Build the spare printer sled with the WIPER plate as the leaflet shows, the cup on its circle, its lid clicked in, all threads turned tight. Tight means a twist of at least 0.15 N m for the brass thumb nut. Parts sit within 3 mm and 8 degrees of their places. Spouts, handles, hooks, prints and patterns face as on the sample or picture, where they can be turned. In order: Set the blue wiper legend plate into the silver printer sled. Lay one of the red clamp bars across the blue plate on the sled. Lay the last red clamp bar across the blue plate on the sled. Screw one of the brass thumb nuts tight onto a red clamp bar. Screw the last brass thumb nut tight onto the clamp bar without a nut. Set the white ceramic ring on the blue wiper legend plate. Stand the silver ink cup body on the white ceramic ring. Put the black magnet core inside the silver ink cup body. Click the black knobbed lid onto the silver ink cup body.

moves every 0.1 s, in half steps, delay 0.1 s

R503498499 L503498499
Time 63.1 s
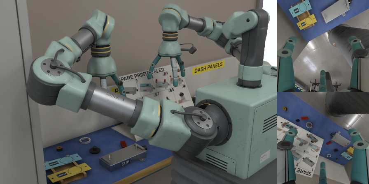C519 R530593567500600500425500434142t500418647i571541647m429541647e593556591 L471592496500600500575500566142t500582647i571459647m429459647e449555433

L506504492500498500500
L511514479500496500500
L516534459
L521558439
L523578427500500500500
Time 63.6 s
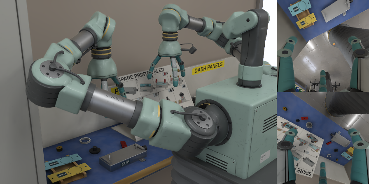C519 R530593567500600500425500434142t500418647i571541647m429541647e593556591 L472594494500600500574500567142t500582647i571459647m429459647e448556431

L520590423500502500500
L518588433
L513578451
L511556470500502500500
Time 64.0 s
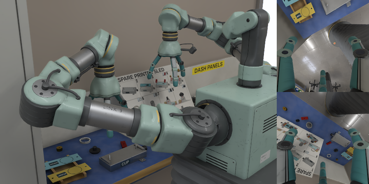C519 R530593567500600500425500434142t500418647i571541647m429541647e593556591 L475606483500600500575500566142t500582647i571459647m429459647e446565422

hold
hold
hold
hold
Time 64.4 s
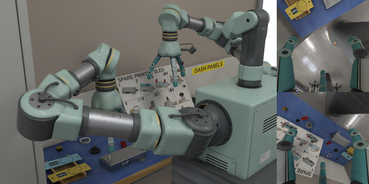C519 R530593567500600500425500434142t500418647i571541647m429541647e593556591 L476613480500600500575500566142t500582647i571459647m429459647e446570418

L503498499
hold
hold
L504496500
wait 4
B501495501
B502484504
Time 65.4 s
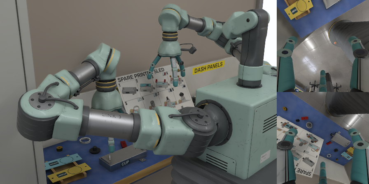C519 R530593567500600500425500434142t500418647i571541647m429541647e593556591 L476613480500600500575500566142t500582647i571459647m429459647e446570418

B505467508
L510494507 B507453511
B509443512
B509441513
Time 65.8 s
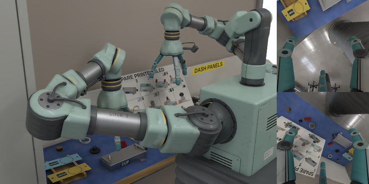C519 R535593573501600501426501433142t500418647i571541647m429541647e598556599 L482613485501600501574499567142t500582647i571459647m429459647e454570425

B509444512
B507455511
B504469507
hold
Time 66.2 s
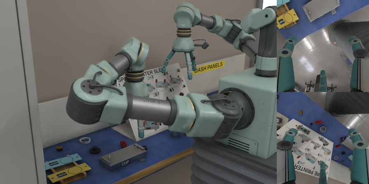C519 R548593592500600499428499431142t500418647i571541647m429541647e607556617 L497613501500600499572501570142t500582647i571459647m429459647e470570437

hold
hold
hold
hold
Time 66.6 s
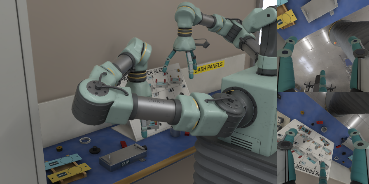C519 R547593591500600500429500430142t500418647i571541647m429541647e608556619 L498613501500600500571500570142t500582647i571459647m429459647e472570438

hold
hold
hold
hold
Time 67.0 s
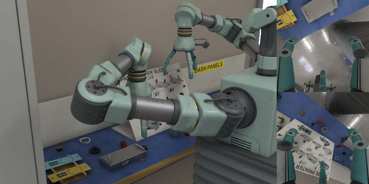C519 R548593593500600500428500430142t500418647i571541647m429541647e609556619 L499613502500600500571500570142t500582647i571459647m429459647e472570439

hold
hold
hold
hold
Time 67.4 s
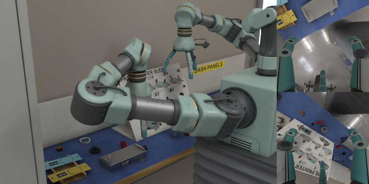C519 R548593592500600500428500430142t500418647i571541647m429541647e609556619 L498613501500600500571500570142t500582647i571459647m429459647e472570439

R506514501500488500500t500504500i497498500m503498500 L485506508500490500500t500496500i496502500m504502500
R507532499500474500500t500512500i490494500m510494500 L459516515500476500500t500493503i490506504m510506504
R511560501500454500500i490494500m510494500 L423530529500458500500t500497500i498501500m502501500
R513584502500436500500t500510499i491495499m509495499 L393542541500442500500t500493502i491505503m509505503
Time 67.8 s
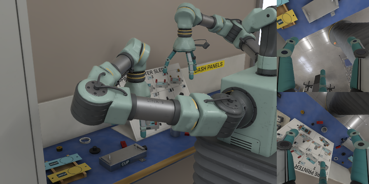C519 R548595592500600500433500426131t500426647i564537647m436537647e609558620 L495614503500600500567500574136t500577648i565462648m435462648e472571439

R514604503500420500500t500506500i491495500m509495500 L370556551500430500500t500484503i479512504m521512504
R519618503499410502500t500505500i490495500m510495500 L356564556499422502500t500499500i498501500m502501500
R519624503499404502500t500505500i490494500m510494500 L349572557499418502500t500507497i509495496m491495496
R521628502499402502500t500506500i490494500m510494500 L347578556499416502500
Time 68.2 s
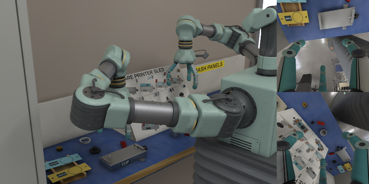C519 R549608592500600500461500408111t500434647i554531647m446531647e611565623 L479621509501600500543499590111t500567650i553469651m447469651e470575441

R520630501500402500500t500508500i490494500m510494500 L346582558501416503500
R520632501500402500500t500508500i490494500m510494500 L349586557501416503500
R520632501500402500500t500509500i490494500m510494500 L349588557500418504500t500501500
R520630501500402500500t500509500i490494500m510494500 L353590557499420502500
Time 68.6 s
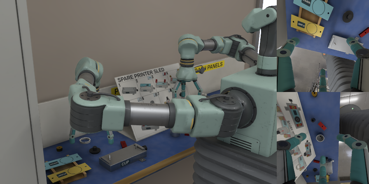C519 R552627593500600500510500400087t500443647i542524647m458524647e613575626 L457633518501600500502500600138t500577647i567462647m433462647e468581448

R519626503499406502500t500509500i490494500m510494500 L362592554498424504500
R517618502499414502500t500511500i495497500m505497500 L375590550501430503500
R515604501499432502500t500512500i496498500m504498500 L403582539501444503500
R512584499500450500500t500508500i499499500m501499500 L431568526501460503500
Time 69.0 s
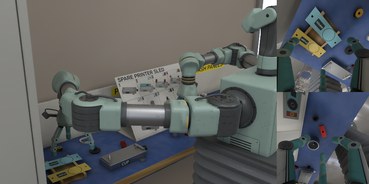C519 R554649593500600500559500420061t500457647i531518647m469518647e616587628 L433648526501600499459501591140t500578647i567461646m433461646e466590466

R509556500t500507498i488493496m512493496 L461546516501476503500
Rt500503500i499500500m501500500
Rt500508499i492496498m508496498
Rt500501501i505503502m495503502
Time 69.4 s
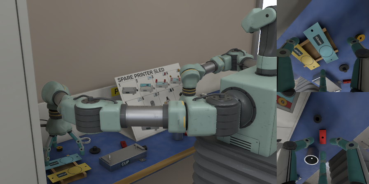C519 R555658593500600500572500430046t500465646i525514645m475514645e616590628 L426656529501600499447501585140t500578647i567461646m433461646e467593471

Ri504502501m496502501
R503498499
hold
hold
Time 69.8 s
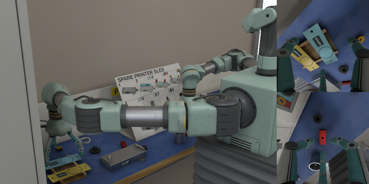C519 R555658594500600500572500431050t500466647i528516647m472516647e616590628 L426656529500600500447500585140t500578647i567461646m433461646e467593471

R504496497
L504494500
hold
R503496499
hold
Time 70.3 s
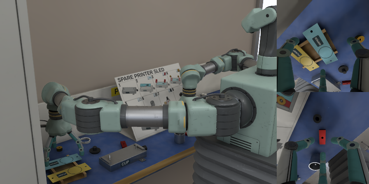C519 R555658593500600500572500431052t500466647i529517647m471517647e616590628 L426656529500600500447500585140t500578647i567461646m433461646e467593471

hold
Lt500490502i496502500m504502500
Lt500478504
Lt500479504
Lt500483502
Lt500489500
